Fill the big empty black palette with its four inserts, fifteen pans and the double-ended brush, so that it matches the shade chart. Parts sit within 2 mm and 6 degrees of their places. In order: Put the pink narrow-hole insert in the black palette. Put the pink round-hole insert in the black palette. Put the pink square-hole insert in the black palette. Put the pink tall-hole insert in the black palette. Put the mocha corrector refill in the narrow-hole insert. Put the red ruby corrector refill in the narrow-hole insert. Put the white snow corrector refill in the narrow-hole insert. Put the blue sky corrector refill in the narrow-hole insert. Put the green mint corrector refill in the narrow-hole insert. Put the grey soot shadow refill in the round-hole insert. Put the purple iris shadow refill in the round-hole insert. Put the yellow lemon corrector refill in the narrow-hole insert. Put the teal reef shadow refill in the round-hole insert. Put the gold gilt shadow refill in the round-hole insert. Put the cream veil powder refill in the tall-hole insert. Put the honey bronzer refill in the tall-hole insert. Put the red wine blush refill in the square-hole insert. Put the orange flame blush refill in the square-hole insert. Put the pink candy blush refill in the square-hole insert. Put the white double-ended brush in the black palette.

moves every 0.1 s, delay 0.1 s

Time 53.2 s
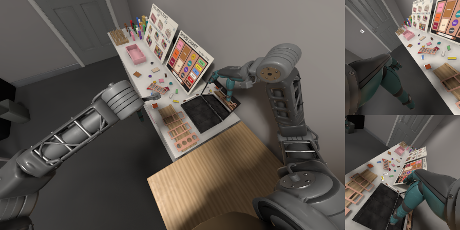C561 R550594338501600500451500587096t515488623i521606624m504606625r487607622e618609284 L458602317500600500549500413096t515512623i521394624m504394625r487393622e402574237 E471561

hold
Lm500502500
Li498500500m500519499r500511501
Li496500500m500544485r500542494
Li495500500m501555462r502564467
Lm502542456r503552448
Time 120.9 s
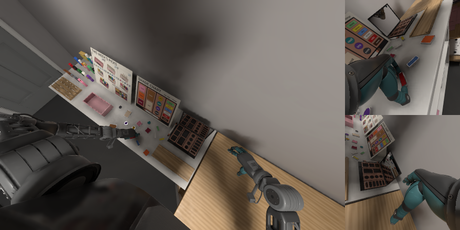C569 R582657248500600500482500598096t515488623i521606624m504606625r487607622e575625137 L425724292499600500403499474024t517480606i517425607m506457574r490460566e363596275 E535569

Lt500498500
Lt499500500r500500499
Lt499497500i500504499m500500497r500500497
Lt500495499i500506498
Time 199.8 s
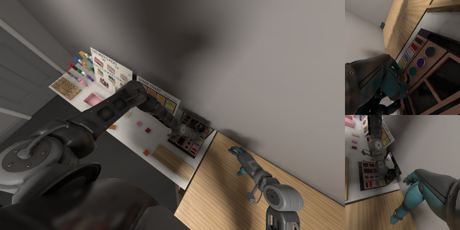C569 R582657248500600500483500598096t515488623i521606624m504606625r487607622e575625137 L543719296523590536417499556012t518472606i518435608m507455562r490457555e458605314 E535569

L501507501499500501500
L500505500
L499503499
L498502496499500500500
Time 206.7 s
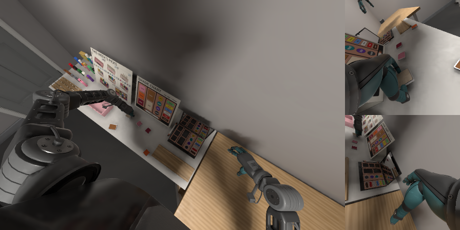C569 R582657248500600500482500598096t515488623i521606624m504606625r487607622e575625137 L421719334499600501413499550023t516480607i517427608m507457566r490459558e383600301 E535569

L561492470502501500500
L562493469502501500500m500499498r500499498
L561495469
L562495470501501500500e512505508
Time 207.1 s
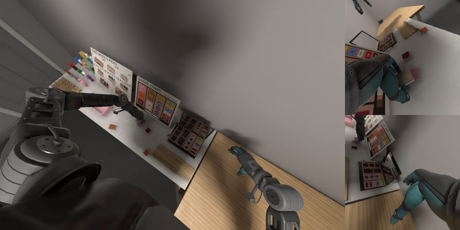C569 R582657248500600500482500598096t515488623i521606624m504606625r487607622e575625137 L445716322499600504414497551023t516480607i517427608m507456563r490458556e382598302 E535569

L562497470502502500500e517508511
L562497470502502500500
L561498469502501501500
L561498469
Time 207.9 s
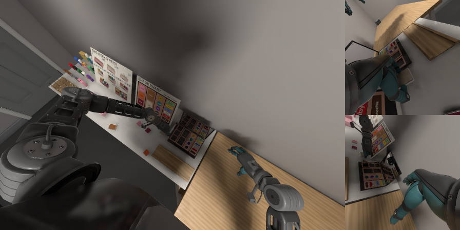C569 R582657248500600500482500598096t515488623i521606624m504606625r487607622e575625137 L492716300498600508416494553023t516480607i517428608m507456563r490458556e404610309 E535569

L556503472502501501500e543521500
L549504476
L540505479501501500500
L532505484501501500500
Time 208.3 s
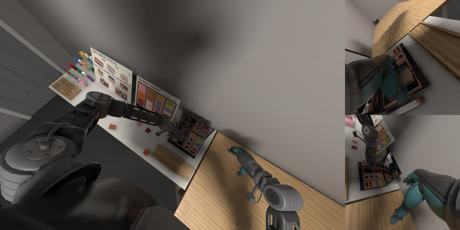C569 R582657248500600500483500598096t515488623i521606624m504606625r487607622e575625137 L512718290498599510416492554023t516480607i517428608m507456563r490458556e420619308 E535569

L522504489
L514503493
L507502497
hold
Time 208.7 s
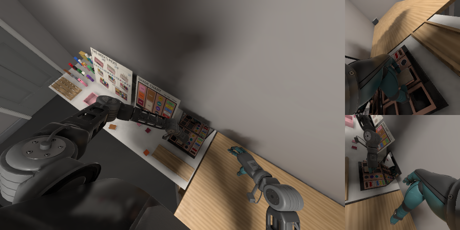C569 R582657248500600500482500598096t515488623i521606624m504606625r487607622e575625137 L519719286497599511417492555023t516480607i517428608m507456563r490458556e426622306 E535569

L500500500
hold
hold
L499503500499500501500
L498505500498500501500
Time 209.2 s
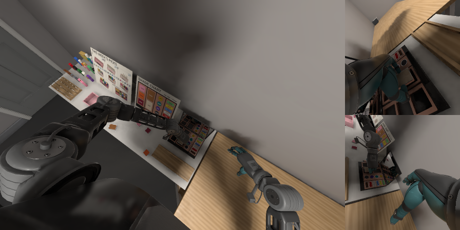C569 R582657248500600500482500598096t515488623i521606624m504606625r487607622e575625137 L519719286498599511417492555023t516480607i517428608m507456563r490458556e426622306 E535569

L499506499498500501500
L500504499
L501503499
L502502499499500499500
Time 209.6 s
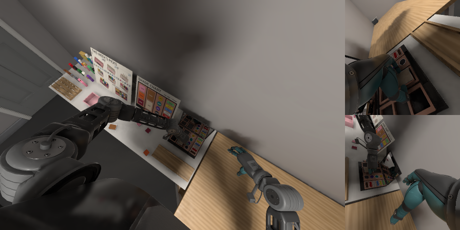C569 R582657248500600500483500598096t515488623i521606624m504606625r487607622e575625137 L518721286496600509417492555023t516480607i517428608m507456563r490458556e427622306 E535569

L501501499497500496500
L500501499495500493500
L498502499
L498502498
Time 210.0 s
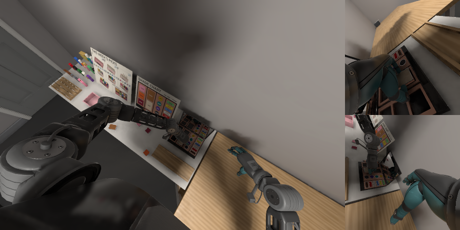C569 R582657248500600500482500598096t515488623i521606624m504606625r487607622e575625137 L519722285503600504417500555023t516480607i517428608m507456563r490458556e426623305 E535569

L499501498498500501500
L499502500497500502500t501495499i501505499m500499500r500499500
Lt500498500i500502500m500499500r500499500
Lt500501500i500499500m500501500r500501500
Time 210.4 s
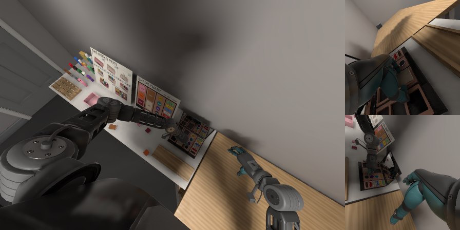C569 R582657248500600500482500598096t515488623i521606624m504606625r487607622e575625137 L518722285501600501417500555024t517480607i517427607m507455563r490457556e426623305 E535569

Lt499503500i499497500m500501500r500501500
Lt499504500i500497500
hold
L499500500i500498501
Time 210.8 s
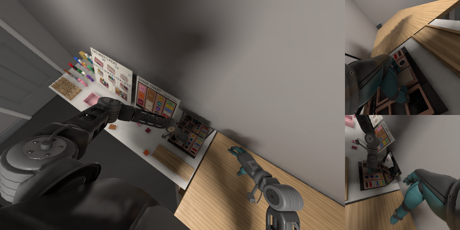C569 R582657248500600500483500598096t515488623i521606624m504606625r487607622e575625137 L519722285501600501417500555027t516482606i517425607m507456563r490458556e426623305 E535569

L499496500
L499492500t500502500i499498500
L500492500m500500502r500500502
Lt501500500m500500506r500501505
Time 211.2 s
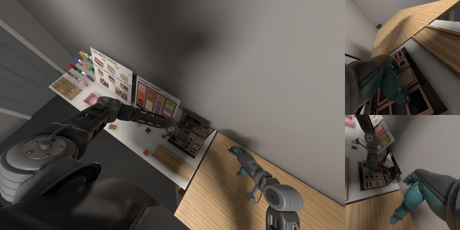C569 R582657248500600500482500598096t515488623i521606624m504606625r487607622e575625137 L518720285501600502417500555030t516484607i516423607m507456564r490458556e425622306 E535569

Li500501500m500501507r500501505
Lt500499500i500501500m500501507r500501506
Lm500500505r500501505
L493499501499497500500t500501500i500499500r500501504
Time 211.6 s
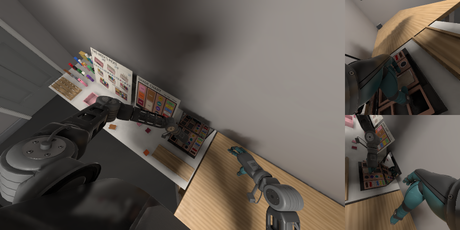C569 R582657248500600500482500598096t515488623i521606624m504606625r487607622e575625137 L518720285501600502417500555028t516483607i516423607m507457572r490460563e425622306 E535569

L480496504499492500500t500501500m500499502r500500503
L462495508500485500500
L447494511500478500500
L438495512500474500500
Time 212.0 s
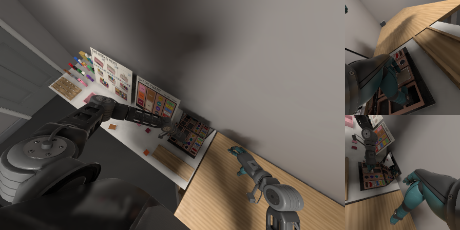C569 R582657248500600500482500598096t515488623i521606624m504606625r487607622e575625137 L505718288501600501408500539030t516484607i516422607m507456574r490460566e411618305 E535569

L434496513499473500500
L437497512499474500500
L441498512500475500500
L445499511500477500500
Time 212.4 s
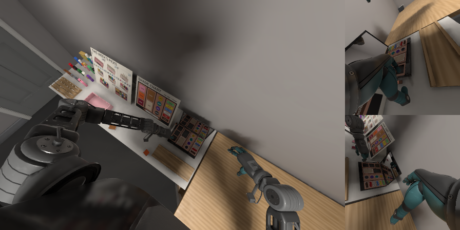C569 R582657248500600500482500598096t515488623i521606624m504606625r487607622e575625137 L483716292501600501400501508030t516484607i516422607m507456574r490460566e386612294 E535569

L448500511500479500500
L451500511500480500500
L452501510500479500500
L451501510500479500500
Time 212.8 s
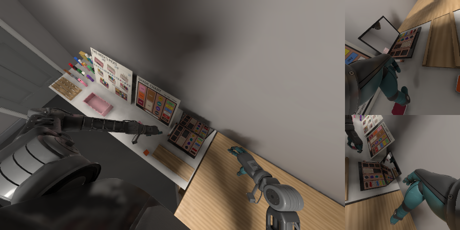C569 R582657248500600500482500598096t515488623i521606624m504606625r487607622e575625137 L463716296501600501402501479030t516484607i516422607m507456574r490460566e372606281 E535569

L449501510500479500500
L445501511500477501500
L439503512500475501500
L434503513500473501500
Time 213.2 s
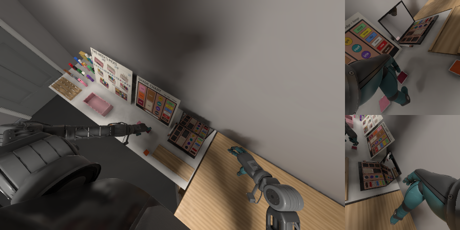C569 R582657248500600500482500598096t515488623i521606624m504606625r487607622e575625137 L439716301500600500415500447030t516484607i516422607m507456574r490460566e363602262 E535569

L433503514500473500500
L433504513500472500500
L434505513500472501500
L435506513500473501500
